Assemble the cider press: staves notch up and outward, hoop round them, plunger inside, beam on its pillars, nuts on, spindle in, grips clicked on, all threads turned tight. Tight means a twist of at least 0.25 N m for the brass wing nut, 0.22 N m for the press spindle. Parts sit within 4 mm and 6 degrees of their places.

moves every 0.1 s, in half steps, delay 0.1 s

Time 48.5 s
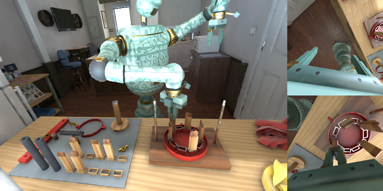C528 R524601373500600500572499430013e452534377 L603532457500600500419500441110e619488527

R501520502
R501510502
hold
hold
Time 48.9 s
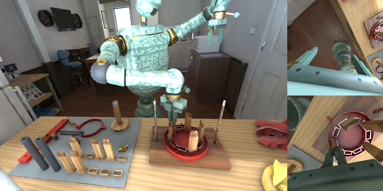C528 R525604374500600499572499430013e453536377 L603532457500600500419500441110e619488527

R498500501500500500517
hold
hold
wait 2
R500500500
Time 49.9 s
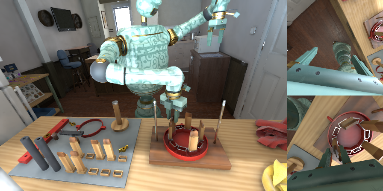C528 R524598374500600499572499430030e452533376 L603532457500600500419500441110e619488527

R481392508500504500500
R451398519500510500500
R420422529500516500500
R394452536501522502500
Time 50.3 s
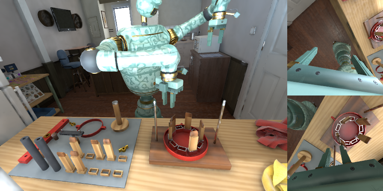C528 R518579376501600499568498427030e447524376 L604532457500600500419500441110e619488527

R381484536501526502500
R377510533501528502500
R377526525501526502500
R378536517503526501500
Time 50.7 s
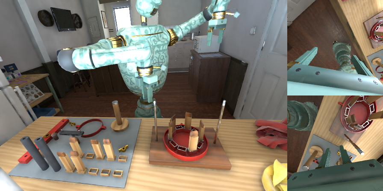C528 R493577383501600499554499416030e423522381 L603532457500600500419500441110e619488527

R376540509503528501500
R377540502501528502500
R378538492501528502500
R381538484501528502500
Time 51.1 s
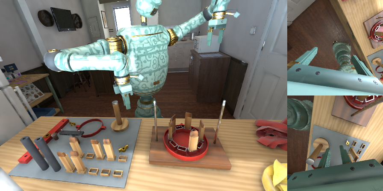C528 R464587383501600500533500406030e393523401 L603532457500600500419500441110e619488527

R382534474501528502500
R382530465499528503500
R383526455498528501500
R386522447500528500500
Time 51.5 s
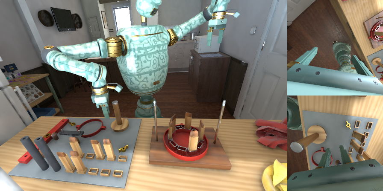C528 R439594376500600500513500401030e382520417 L603532457500600499419500441110e619488527

R391518440500528500500e482496534
R397516435500526500500e492504515
R406516434498524501500
R420514438499520503500
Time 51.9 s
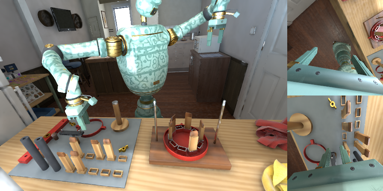C528 R416598363501600500494500400030e379519422 L603532457500600500419500441110e619488527

R442510451499514503500
R464506467498510501500
R481504485500506500500
R493502495
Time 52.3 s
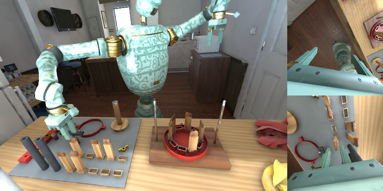C528 R407599356500600500485500401030e381520419 L603532457500600500419500441110e619488527

hold
hold
hold
hold
hold
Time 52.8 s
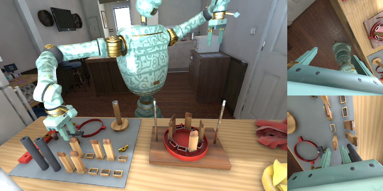C528 R407599355500600500485500401030e381520419 L603532457500600500419500441110e619488527

R503500501
hold
hold
hold
R500514500498500501500
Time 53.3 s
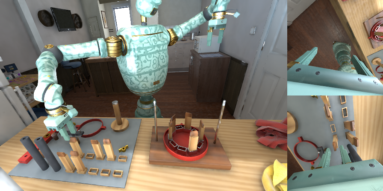C528 R407600355500600500485500401030e381520419 L603532457500600500419500441110e619488527

R499530498
R500544500
R500550500
R500542500
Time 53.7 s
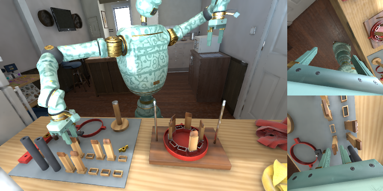C528 R407608355500600500485500401030e382521416 L603532457500600500419500441110e619488527

R498528501498500501470
R498514501
hold
hold
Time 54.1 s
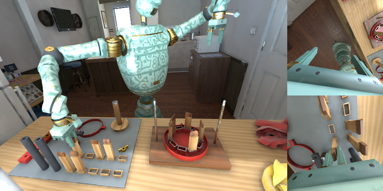C528 R407612355499600499485499401013e383521414 L603532457500600499419500441110e619488527

R501498502
R501482502
R504458498e491498516
R518426491500508500500e493498513
R534402484500518500500e497498506
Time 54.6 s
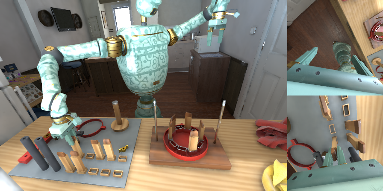C528 R408606355499600499485499401013e382521417 L603532457500600500419500441110e619488527

R554394474500526500500
R571398467502532499500
R589410466502536499500
R599424470501538502500
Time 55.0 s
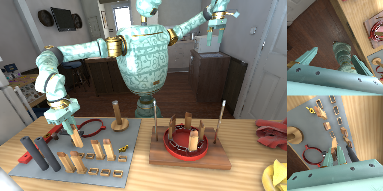C528 R418587350500600499468499405013e384521414 L603532457500600500419500441110e619488527

R613446478501538502500
R625470488500536500500
R631484496499532498500
R630488501499528498500
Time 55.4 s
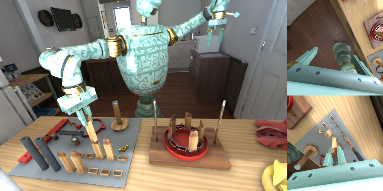C528 R442575345499600500444499417013e394522400 L603532457500600500419500441110e619488527

R628488507500526500500
R630488510500526500500
R629488513500524500500e586502450
R629488513499522498500e591494454
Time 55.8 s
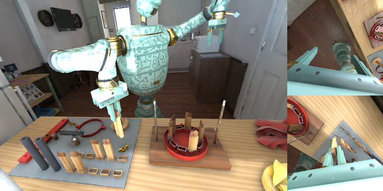C528 R473572346499600500427500432013e415524384 L603532457500600500419500441110e619488527

R628488516499520498500e598498459
R629490517500520500500
R628492520500520500500
R625498522499520498500
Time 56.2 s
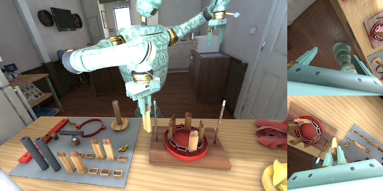C528 R501570350499600501417500444013e437523377 L603532457500600500419500441110e619488527

R605524519499516498500
R577558513499510498500
R541582505499506498500
R514590501
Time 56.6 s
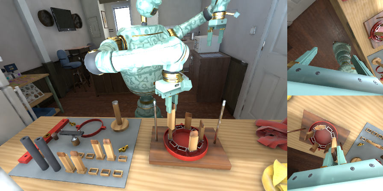C528 R521578354499600501412500453013e453530376 L603532457500600500419500441110e619488527

R498570501
R496544500
R497520499
hold
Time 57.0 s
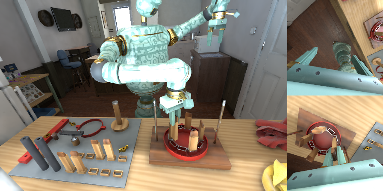C528 R522590353500600500411500454013e453535377 L603532457500600500419500441110e619488527

hold
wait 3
R498498501
R496498502
hold
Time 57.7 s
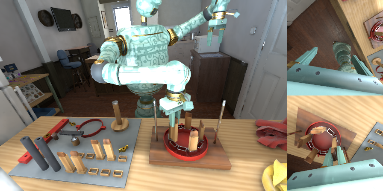C528 R522591353500600500411500454013e453535377 L603532457500600500419500441110e619488527

hold
hold
R500510500498498501500
R500522500
R500530500498500501500
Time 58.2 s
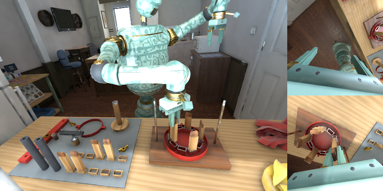C528 R522592353500600500412500453013e453536377 L603532457500600500419500441110e619488527

R500534500
R500536500
R498536501
R500530500
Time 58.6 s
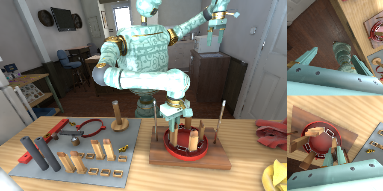C528 R522600353499600499412499453013e453540378 L603532457500600500419500441110e619488527

R500522500
R500510500
hold
hold
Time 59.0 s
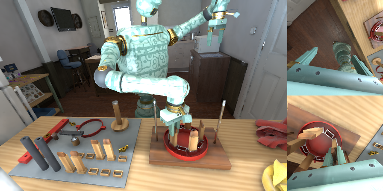C528 R522604353499600499412499453013e454542378 L603532457500600500419500441110e619488527

R500500500500500500517
hold
hold
hold
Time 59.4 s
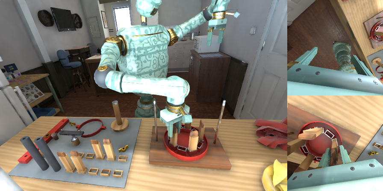C528 R522604353499600499412499453030e454542378 L603532457500600500419500441110e619488527

R498488501
R498470501
R498438501500498500500
R497404499
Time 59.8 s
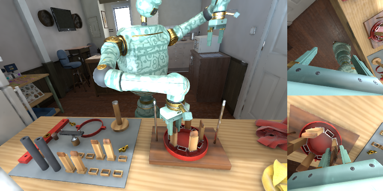C528 R522598353499600499412499453030e453538378 L603532457500600500419500441110e619488527

R480398488500488500500
R452422473500472500500
R424460463502458499500
R399496459502450499500
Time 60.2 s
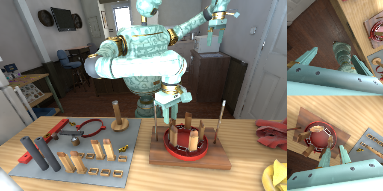C528 R513582348500600499422499438030e445528376 L603532457500600500419500441110e619488527

R382518465500448500500
R374532481501452502500
R375536494503460501500
R373536504502464499500
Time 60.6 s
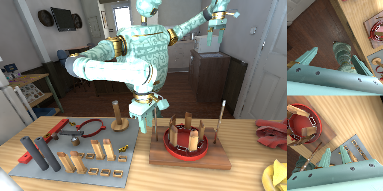C528 R490586343500600499445499416030e430528379 L603532457500600500419500441110e619488527

R374536510500468500500
R374534515500470500500
R374532519500472500500
R373526522500474500500
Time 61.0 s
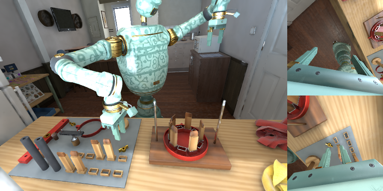C528 R460595346500600499469499405030e404527392 L603532457500600500419500441110e619488527

R382520524503478501500
R394514522503480501500
R419510518500484500500
R449506511500490500500
